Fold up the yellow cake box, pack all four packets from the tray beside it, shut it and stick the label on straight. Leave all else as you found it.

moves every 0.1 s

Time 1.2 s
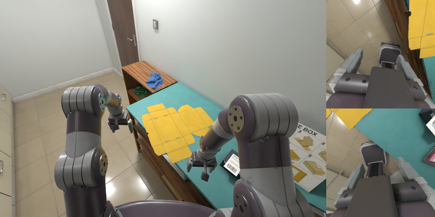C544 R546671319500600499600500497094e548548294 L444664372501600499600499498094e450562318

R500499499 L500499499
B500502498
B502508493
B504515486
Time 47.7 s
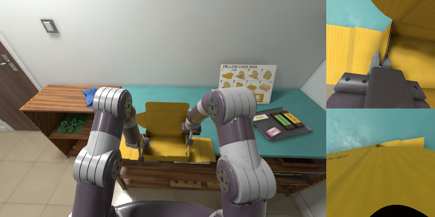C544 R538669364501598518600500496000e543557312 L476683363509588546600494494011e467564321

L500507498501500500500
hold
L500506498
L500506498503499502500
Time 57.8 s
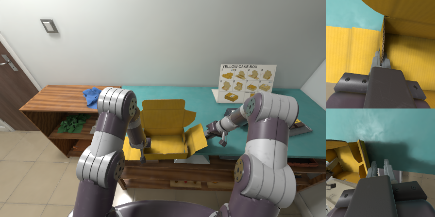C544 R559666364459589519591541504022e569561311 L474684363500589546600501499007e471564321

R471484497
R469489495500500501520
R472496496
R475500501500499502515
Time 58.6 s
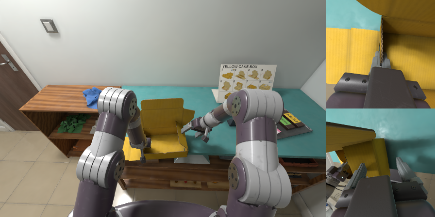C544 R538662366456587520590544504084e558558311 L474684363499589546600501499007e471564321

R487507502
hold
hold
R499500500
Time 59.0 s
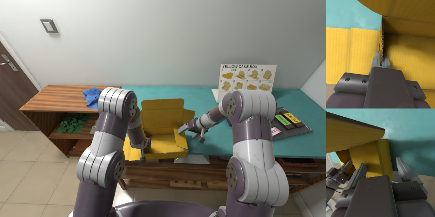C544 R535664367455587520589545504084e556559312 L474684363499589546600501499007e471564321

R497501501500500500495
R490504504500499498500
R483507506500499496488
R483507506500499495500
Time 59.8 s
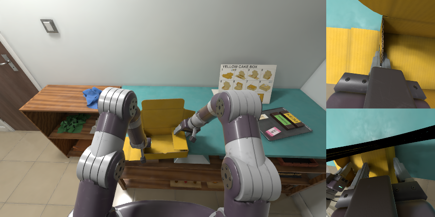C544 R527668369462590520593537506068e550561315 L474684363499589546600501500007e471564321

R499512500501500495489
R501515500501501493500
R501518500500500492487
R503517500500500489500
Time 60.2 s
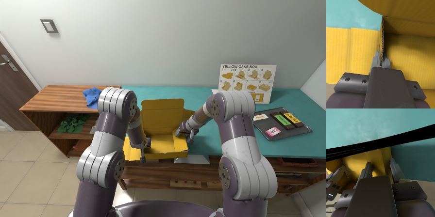C544 R529673370472594521596528506047e547563317 L474684363499589546600501500007e471565321

R502517499500500488490
R503515500501500487500
R501517500501500488504
R501515501503501492500
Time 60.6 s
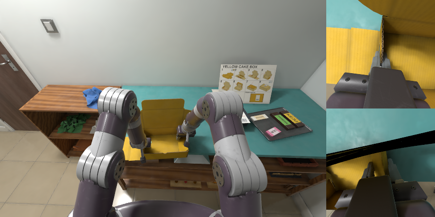C544 R530680369490597522599509506043e542566319 L474684363499589546600501499007e471564321

R502511501505501497495
R503505500506500500500
R506500500507500500493
R507497500508501500500
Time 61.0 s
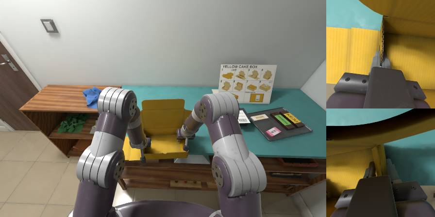C544 R531683370492595530600507506032e541567319 L475684363500589546600500499007e471564321

R507496500509501499494
R507495499510500495500
R506495500510500491496e491497493
R504495501510500489500e487497497
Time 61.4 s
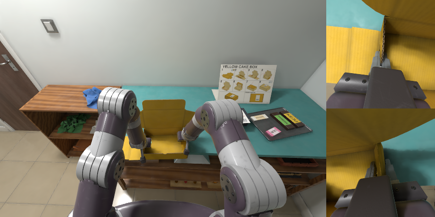C544 R533682370497591542600500507027e540568313 L475684363501589547600500498007e471565321

R503496500510500489500e487499497
R502496500507500493500e491500498
Re495501499
R500499501502501498505
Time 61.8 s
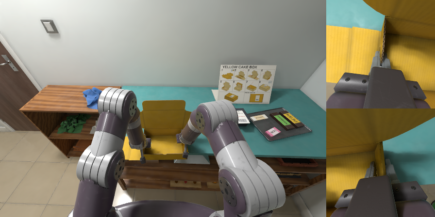C544 R534681369505587549599490507028e537568312 L475684363501588547600500498007e471565321

R500499501502501499490
hold
R499500499501499498490
R499500499501499497490
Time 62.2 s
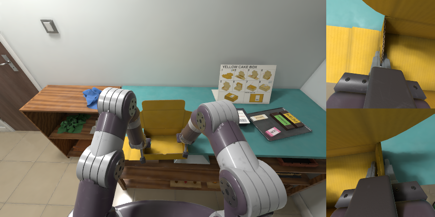C544 R534681370504587550599492506022e538568311 L474684363501589547600500498007e470565321

R499501499501500497490
R499501499501500497490
R498501499501500497490
hold
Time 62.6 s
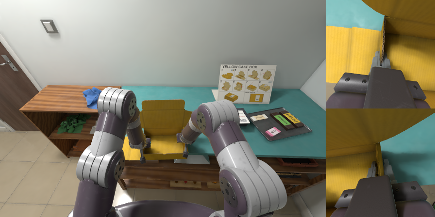C544 R534681370504587550600492506020e538568312 L474684363501589546600500498007e470565321

hold
hold
hold
R499503498501499497508
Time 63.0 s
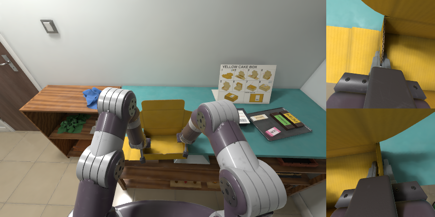C544 R534681370505587550599491506018e538568312 L474684363501589546600500498007e470565321

R500505498
R500506498
R500506499501501497508
R500508498
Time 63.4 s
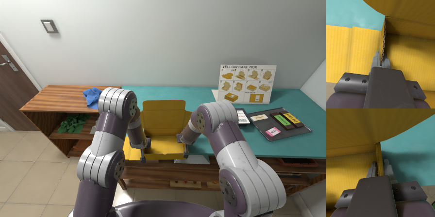C544 R535682370506586550599490506021e538569312 L475684363500589546600501499007e471565322

R500509498500500496500
R500511498500500496500
R500511499501500496500
R500511499
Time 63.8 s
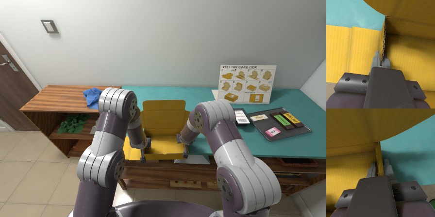C544 R535682370509586550599486506021e537569314 L475684363500589546600500499007e471565322

R499512499
hold
R499511499502499499508
hold
hold
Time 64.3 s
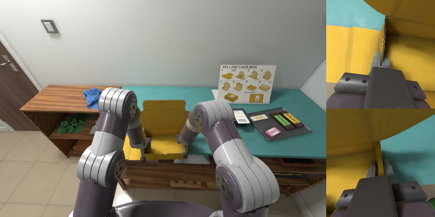C544 R535683370510587549599486506021e536569314 L475684363500589546600500499007e471565322

hold
hold
R500511499502499498500
R500512499502499496500
hold
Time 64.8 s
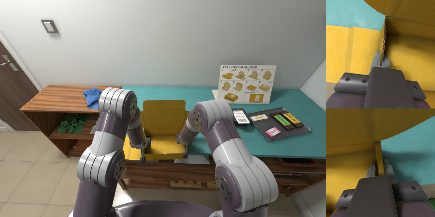C544 R535683370511587549599484506022e536569315 L475684363500589546600500499007e471565322

hold
hold
R498504499502500502506
R497497499502500505500
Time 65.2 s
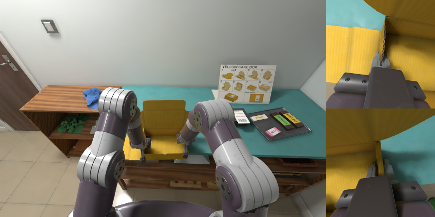C544 R535683369509587548599487505021e536569314 L475684363500588547600500499007e471565321

R497497500
R498500501503499500506
R498503500
R498506500501499498506
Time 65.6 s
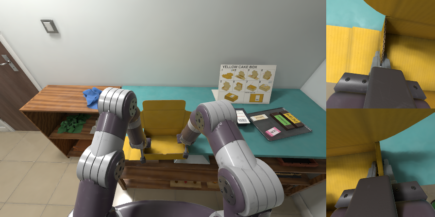C544 R535682370507586550599489505019e537569313 L474684363500589546600501499007e471565321

R498510500
R498514499
R498514499
hold
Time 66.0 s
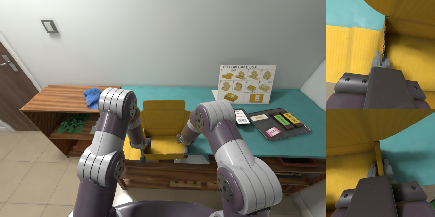C544 R535683370507587549599489506019e537570314 L474684363500589546600500499007e471565322

hold
hold
R499513500502499497500
R500513500502499496500
hold
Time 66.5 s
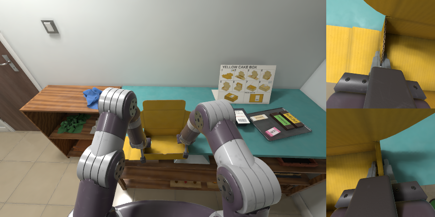C544 R535683370508587549599487506019e537570314 L475684363500589546600500499007e471565322

R499513500502500497500
hold
hold
R498504500502500499508
R497497500502500501500
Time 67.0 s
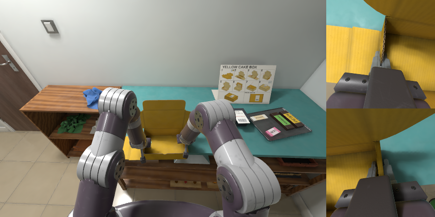C544 R535683370508587548599488506020e537569314 L474684363500589546600500499007e471565322

R498497501503500498500
R500499501503499494500
R500502500
R499506500501500497508
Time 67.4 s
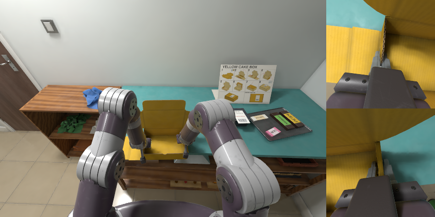C544 R535682370510586550599485507020e536569313 L475684363500589547600501499007e471565321

R499511499
R499514499
R499514499501500499508
R499513499
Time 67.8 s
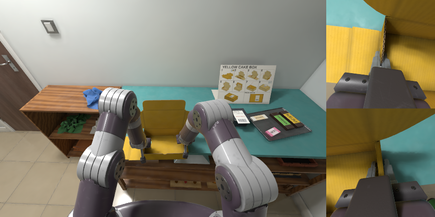C544 R535683370511586549599484506021e536570315 L475684363500589546600500499007e471565322

hold
hold
hold
hold
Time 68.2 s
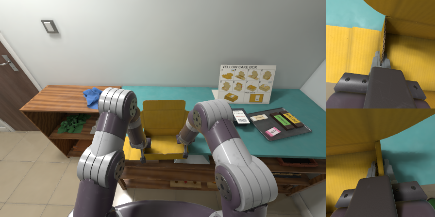C544 R535683370511587549599485506021e536570315 L475684363500589546600500499007e471565322

hold
hold
hold
hold
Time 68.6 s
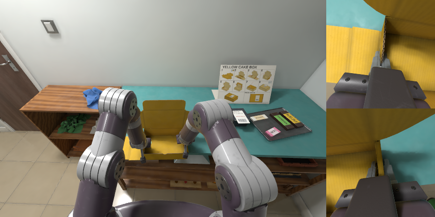C544 R535683370511587549599484506021e536570315 L475684363500589546600500499007e471565322

hold
hold
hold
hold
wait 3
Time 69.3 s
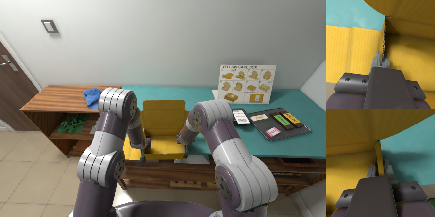C544 R535683370511587549599484506021e536570315 L475684363500589546600500499007e471565322

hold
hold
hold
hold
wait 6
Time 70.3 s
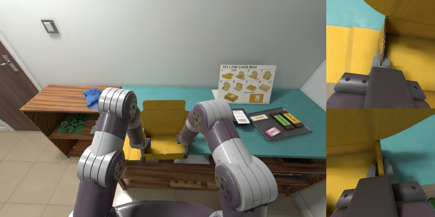C544 R535683370511587549599484506021e536570315 L475684363500589546600500499007e471565322

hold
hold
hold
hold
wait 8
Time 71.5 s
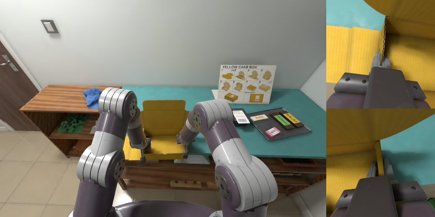C544 R535683370511587549599484506021e536570315 L475684363500589546600500499007e471565322

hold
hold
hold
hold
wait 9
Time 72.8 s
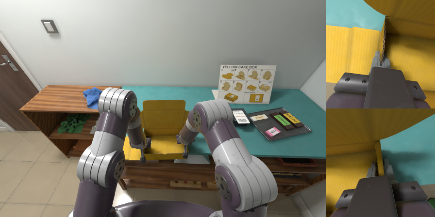C544 R535683370511587549599484506021e536570315 L475684363500589546600501499007e471565322

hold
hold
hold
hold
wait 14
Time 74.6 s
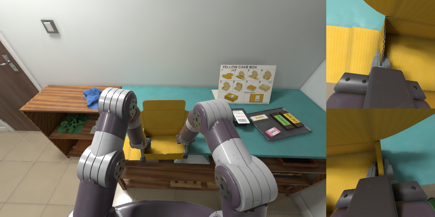C544 R535683370511587549599484506021e536570315 L475684363500589546600501499007e471565322

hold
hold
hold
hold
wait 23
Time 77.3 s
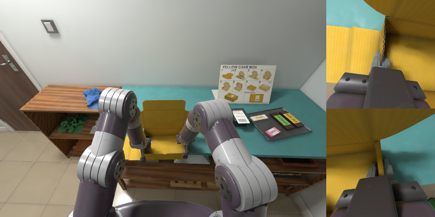C544 R535683370511587549599484506021e536570315 L475684363500589546600500499007e471565322

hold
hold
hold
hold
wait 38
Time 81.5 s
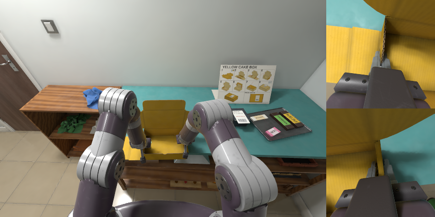C544 R535683370511587549599484506021e536570315 L475684363500589546600500499007e471565322

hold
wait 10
R499509500503500499490 L500503500
R499506500 L500501500501500500518
L500499500
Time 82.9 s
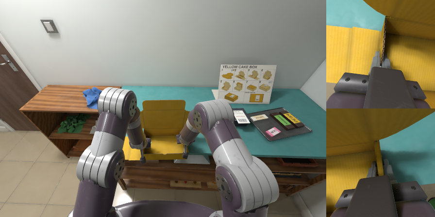C544 R535683369510587549599486505019e536569314 L474684362500589547600500499023e471565321

R500506500503499497490 L500495498500500500519
R500506500503499497490 L500479493500501498500
R500506500503498497490 L500462487500503496500
L499454484499503496500e484461459
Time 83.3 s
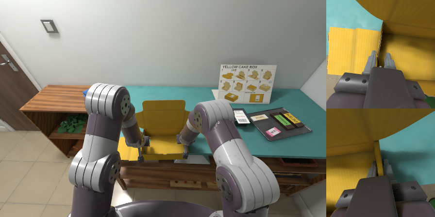C544 R535683369509587549599487505019e537569314 L474673359504588546600497496026e468557315

R500506500 L497455484497503496493e483465455
L489465486492500498500e483473462
L477476487487496502485
R500506500502499496500 L471487489485495504500
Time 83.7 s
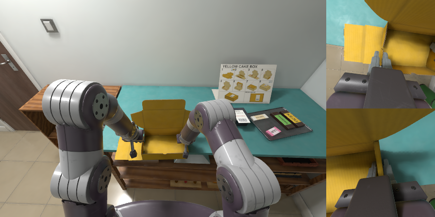C544 R535682370509587549599487505018e537569314 L468658353504594535600496499011e462544299

L469495490485495502497
L466505489488496497500
L465512487492498492500
L470515488496500487500
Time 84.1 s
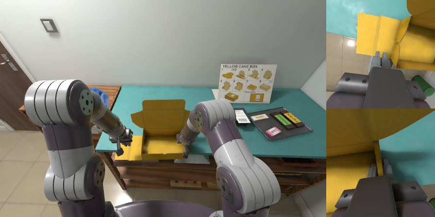C544 R535682369509587549599487506018e537569313 L455661348511597521599488504007e454545299

L476515490499501483500
L478515493501501481493
L476516492501501481500
L476515492501500484500
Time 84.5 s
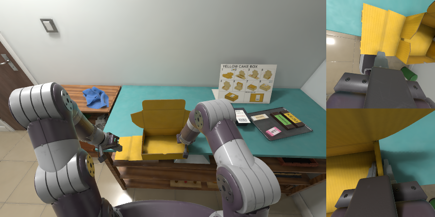C544 R535682369509587549599487506018e537569313 L445667345538590522592461502000e437551305

L485510494501500491500
R501506500
Le501504496
L501499500
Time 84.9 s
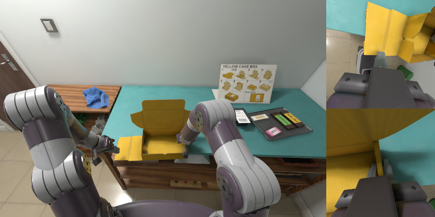C544 R535682370508587549599487506018e537569313 L442669344542588523590456502000e431554306

hold
hold
L485513495499500500500
L469525490499499501500
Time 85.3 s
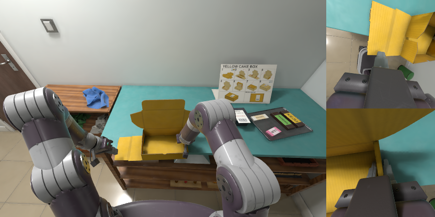C544 R535682370508587549599487506018e537569314 L438673343542588522590456502000e428556307

L463531489
L468532491500499501500
L486533497499499501500
L505532503
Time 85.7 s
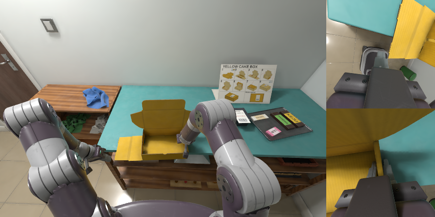C544 R535682370508587549599487506018e538569313 L429687340542588522590456504000e417567310

L515532507
L516529507
L515518504
L512503501
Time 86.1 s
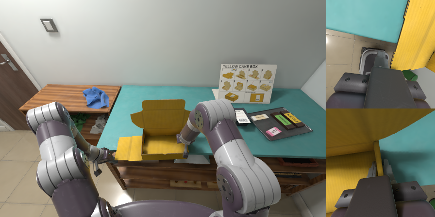C544 R535682369508587548599487506018e537569313 L435697343541588522590457504000e418577318

L507487500
L504476500
L506467502
L510462505
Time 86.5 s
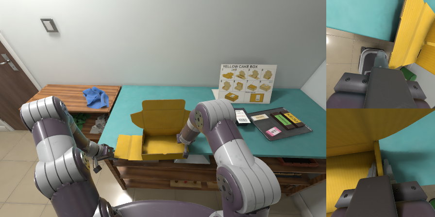C544 R535682370508587549599487506018e537569314 L437686343541589522590457504000e422569315

L515462506
L518462508500500500510
L522464510500500500509
L525468511500501500514
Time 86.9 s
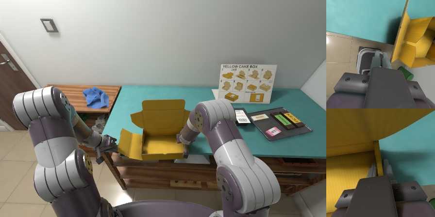C544 R535682370508587548599487506018e537569314 L444670347540589522591458504008e432557309

L527473512
L528478513500500500531
L529484513
L529489512500500499520
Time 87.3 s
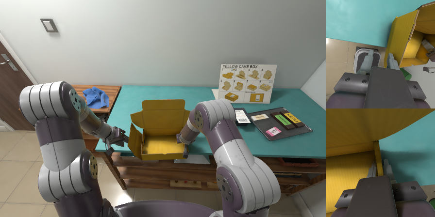C544 R535682370508587548599487506018e537569314 L456662352540589522591458504054e442551306

L527496514501500498500
L523501517501500497515
L521499520501500497500
L520496522502499498510
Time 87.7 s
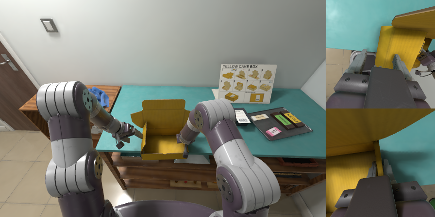C544 R535682370509587548599487506018e537569313 L466662360543588522589456504083e447552309

L520500519
L520507514
L513507508
hold
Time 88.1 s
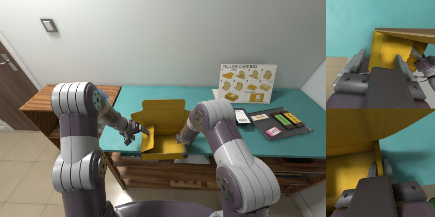C544 R535682369509587548599487506018e537569313 L472664364543587523589455504084e451555313

hold
hold
hold
L509504505500500502496
